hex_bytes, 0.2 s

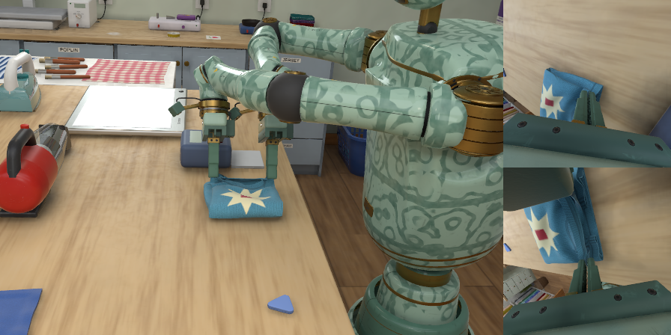R 74 512 1159, 4 88 -46, -9 47 88, 5. L -52 510 1145, 5 88 -47, -9 47 88, 2. Base. Camera 1433, 2 40 92, 100 -6 0

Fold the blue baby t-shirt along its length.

7FE80A815800800800F0380980E815800800800FFF800800800
